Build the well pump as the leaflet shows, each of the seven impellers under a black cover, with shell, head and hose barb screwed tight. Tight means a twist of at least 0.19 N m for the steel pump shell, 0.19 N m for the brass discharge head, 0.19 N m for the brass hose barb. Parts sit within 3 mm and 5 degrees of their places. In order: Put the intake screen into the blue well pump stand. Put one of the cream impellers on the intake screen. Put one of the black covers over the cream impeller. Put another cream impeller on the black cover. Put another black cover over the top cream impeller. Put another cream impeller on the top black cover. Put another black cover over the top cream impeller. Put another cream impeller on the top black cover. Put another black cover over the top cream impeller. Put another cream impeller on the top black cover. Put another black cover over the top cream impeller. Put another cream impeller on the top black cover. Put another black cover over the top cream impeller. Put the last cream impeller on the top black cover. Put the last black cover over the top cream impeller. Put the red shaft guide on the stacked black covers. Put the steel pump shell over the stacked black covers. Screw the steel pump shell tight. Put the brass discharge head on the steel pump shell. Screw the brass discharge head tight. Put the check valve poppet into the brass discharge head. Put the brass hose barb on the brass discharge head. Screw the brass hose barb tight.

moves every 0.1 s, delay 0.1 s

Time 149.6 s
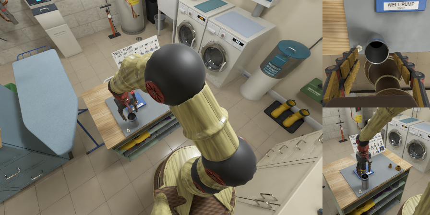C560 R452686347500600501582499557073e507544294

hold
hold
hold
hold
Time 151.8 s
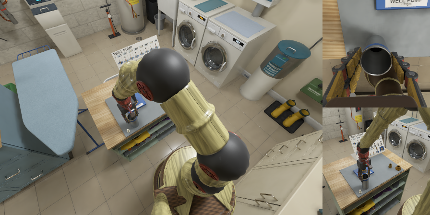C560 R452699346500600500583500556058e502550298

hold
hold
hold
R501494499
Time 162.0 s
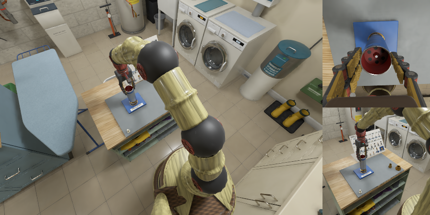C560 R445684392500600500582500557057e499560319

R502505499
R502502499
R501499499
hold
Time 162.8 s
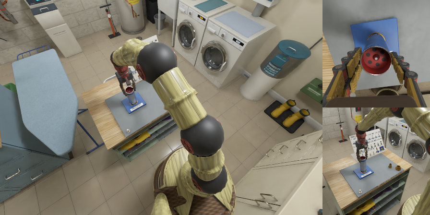C560 R445687392500600500593500538057e498562320

R501498500500557501500
R500498500500557501500
R500498500500557501500
R500498500500557501500
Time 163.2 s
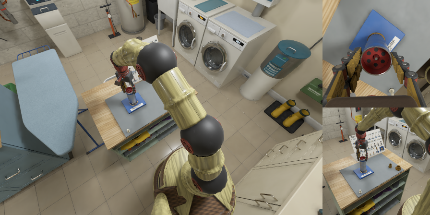C560 R445687392500600500591500459057e498562320

R500498500500557501500
R500498500500557501500
R500498500500558501500
R500498500500558501500
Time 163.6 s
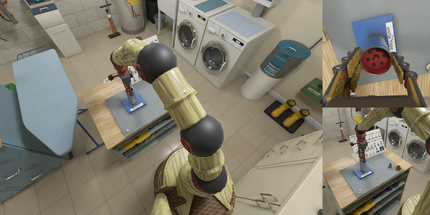C560 R445687392500600499532499405057e498562320

R500498500500557501500
R501498500501557501500
R501499500501554501515
R501499500501535501500
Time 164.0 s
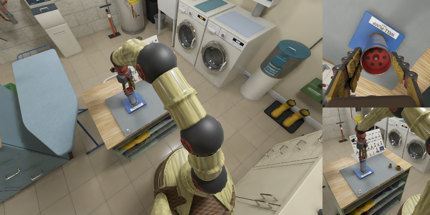C560 R445687392500600499453499412058e498562320

hold
hold
R501499499500500500500
hold
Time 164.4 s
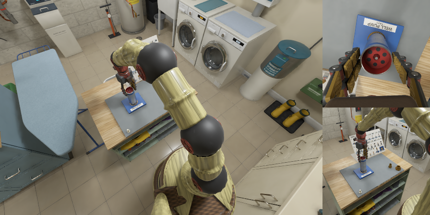C560 R445687393500600500436500423065e499562320

hold
hold
hold
R501497499500492500500
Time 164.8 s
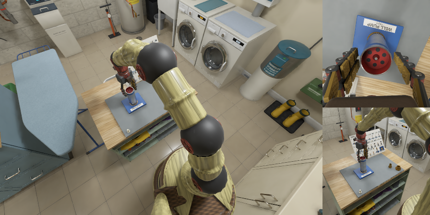C560 R445687392500600500436500424073e499562320

R502497499500482500500
R502497499500466500500
R502498499500452500500
R501498499500445500500
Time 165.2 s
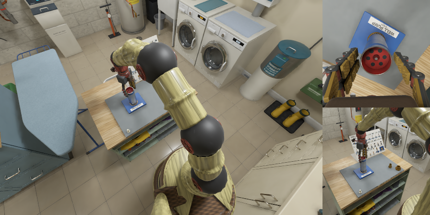C560 R446687392500600499466499406073e499562320

R501498499500443500500
R501498499500443500500
R501498499500443500500
R501498499500443500500
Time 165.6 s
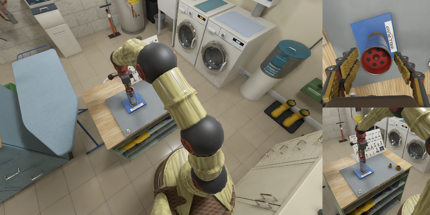C560 R445687392500600499546499411073e499562320

R501498500500443500500
R502498500500444500500
R502498499500444500500
R502498499500443500500
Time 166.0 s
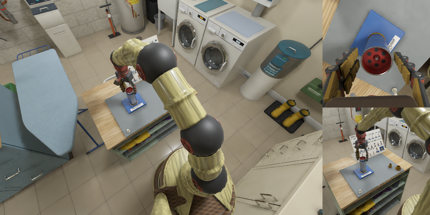C560 R446687392500600499596499473073e499562320

R501498499500443500500
R501498499500443500500
R501498499500443500500
R501498499500443500500
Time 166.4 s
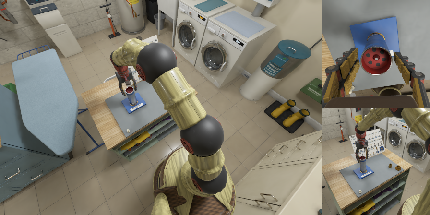C560 R445687392500600499585500553073e499562320

R501498499500443500500
R501499499500443500500
R501499499500444501500
R502498499500444501500
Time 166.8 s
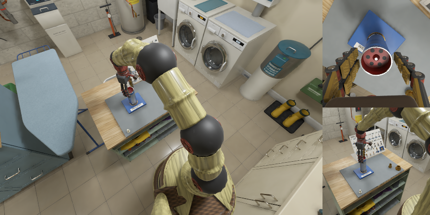C560 R445687392501600499519501598073e498562320

R502498499500443500500
R501498499501443500500
R501498499501443500500
R501498499500443500500
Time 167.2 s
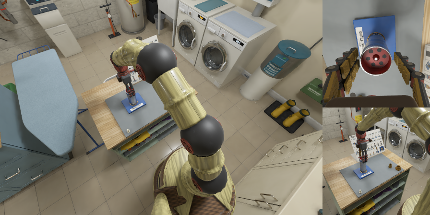C560 R445687392500600499441501581073e499562320

R501498499500443500500
R501498500500444500500
R502498499500447500500
R501498499500466501500
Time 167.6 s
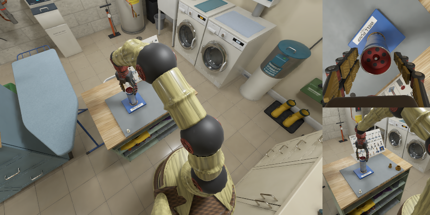C560 R445687392501600499401501512073e498562320

R501498499500487501500
hold
R502498499500500500476
hold
R501498499
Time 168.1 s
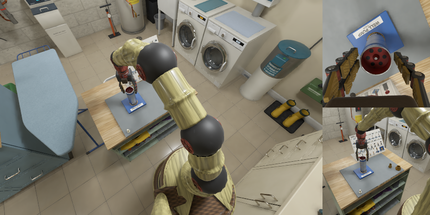C560 R445687392500600499400500491073e499562320

hold
hold
hold
R501498499
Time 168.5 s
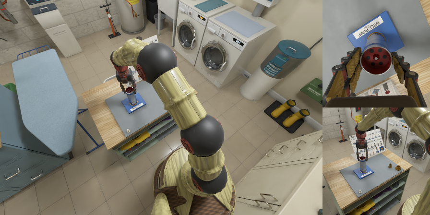C560 R445687392500600499400500491059e499562320

hold
hold
hold
hold
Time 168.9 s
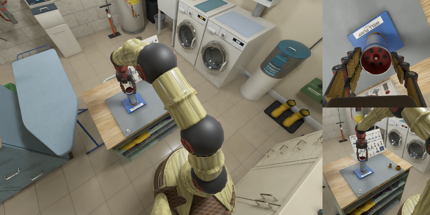C560 R445687392500600499400500491058e499562320

hold
R501498499500522500500
R501498499500544500500
R501498499500554500500
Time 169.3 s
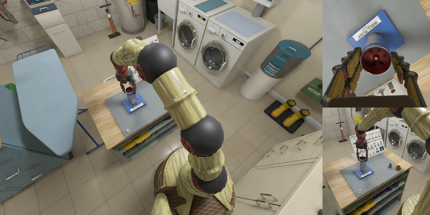C560 R445687392500600499400500502058e499562320

R501498499500554500500
R501498499500554500500
R501498499500554500500
R501498499500554500500
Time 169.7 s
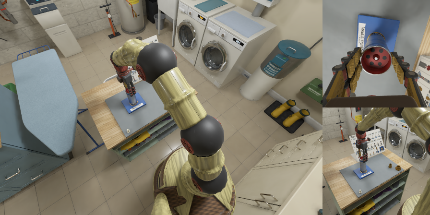C560 R445687392500600499438501578058e498562320

R501498499500554500500
R501498499500554500500
R501498499500554500500
R501498499500555500500
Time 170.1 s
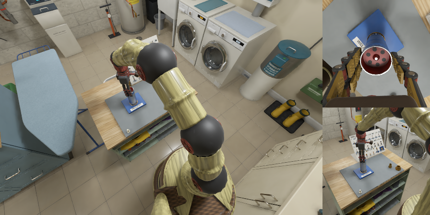C560 R445687392500600499502501600058e498562320

R501498499500555500500
R501498499500554501500
R501498499500554501500
R501497499500554500500
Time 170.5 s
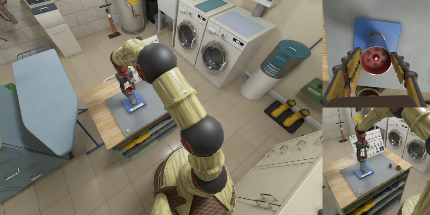C560 R446687392500600499578500562058e498562320

R501497500500554500500
R501497500500554500500
R501497500501554500500
R501497500501554500500
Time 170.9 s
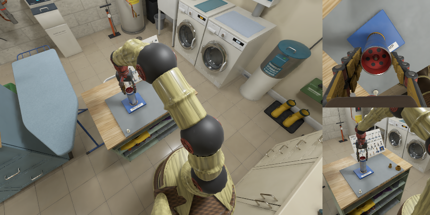C560 R446687392500600499599500488058e499562320

R501497500500554500500
R501497500500554500500
R501497500500555500500
R501497500500555500500
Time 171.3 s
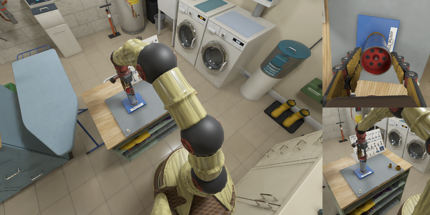C560 R446687392500600499562499422058e499562320

R501497500500554500500
R501497500500554500500
R501497500500554500500
R501497500500554500500
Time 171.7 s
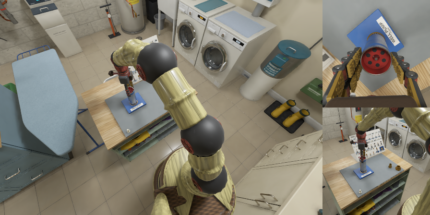C560 R446687392500600499488499401058e499562320

R501497500500550500515
R501497500500532500500
R501497500500513500500
hold
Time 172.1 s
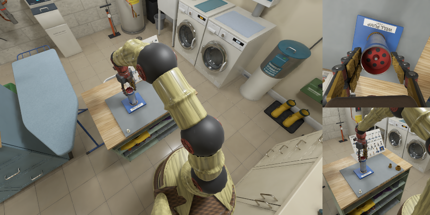C560 R445687393500600500435499424060e499562320

hold
hold
hold
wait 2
R501499499500492500500
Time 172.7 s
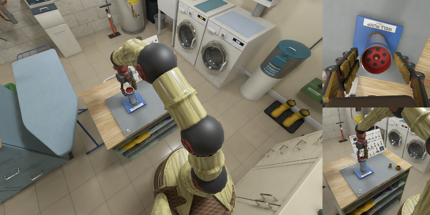C560 R445687392500600499435499424073e499562320

R501499499500482500500
R501499499500466500500
R502498499500452500500
R502498499500444500500
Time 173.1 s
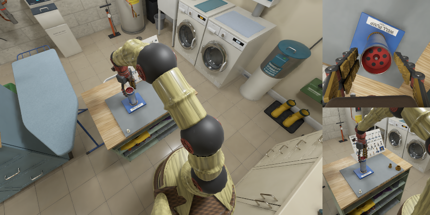C560 R445687392500600499457499410073e499562320

R502498499500443500500
R501498499500443500500
R501498499500443500500
R501498499500443500500
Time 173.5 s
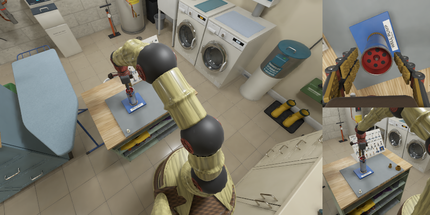C560 R445687392500600499536499407073e498562320

R502498499500443500500
R502498499500443500500
R501498499500444500500
R501498499500444500500
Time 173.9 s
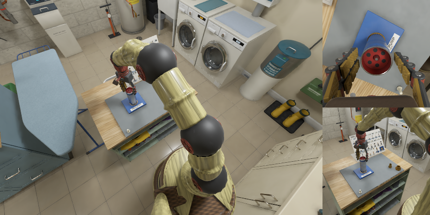C560 R446687392501600499593499464073e499562320

R501498499500443500500
R502498499500443500500
R501498499500443500500
R501498499500443500500
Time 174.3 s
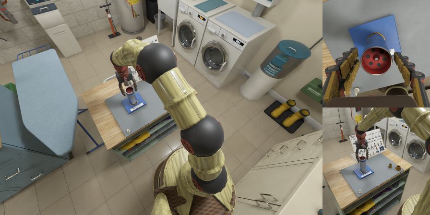C560 R445687392501600499590500543073e499562320

R501498499500443500500
R501498499500443500500
R501498499500444501500
R501498499500444501500
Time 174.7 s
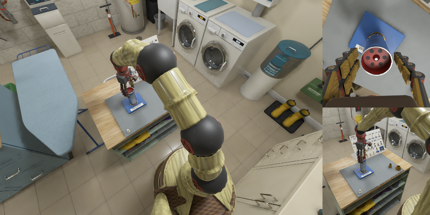C560 R445687392501600499529501596073e498562320

R502498499500443500500
R502498499500443500500
R501499499500443500500
R501499500501443500500
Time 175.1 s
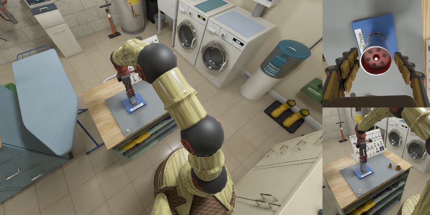C560 R445687392500600499450501586073e499562320

R501498499501443500500
R501497499500443500500
R501498499500447500500
R501498499500466500500
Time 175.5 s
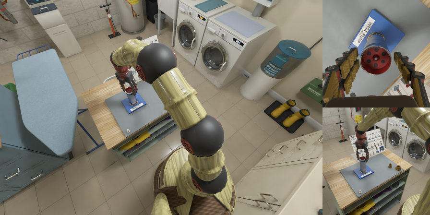C560 R445687392501600499402501521073e498562320

hold
R502498499
R502498499500501501476
hold
